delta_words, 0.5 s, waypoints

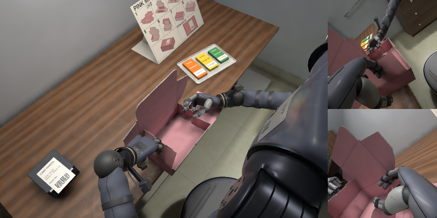R 96 789 516, -63 7 -77, -77 -17 61, 28, tips 19 29 124, 24 72 125, 7 72 125, -10 41 62, -22 40 56. L -55 740 305, 8 99 10, -62 12 -77, 50, tips 15 -14 124, 23 -79 125, 7 -79 125, -10 -40 66, -21 -39 60. Base. Camera 1648, -1 83 56, 100 2 0

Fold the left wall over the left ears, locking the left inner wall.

R left 2 down 6 away 3 tipaway 3 tipleft 4 open 8t496494501i500500500m499501500r500500502l501499502 L away 1 tipaway 0 open 1t500500499i500500500m500498500r500501499l500500500 B500500500
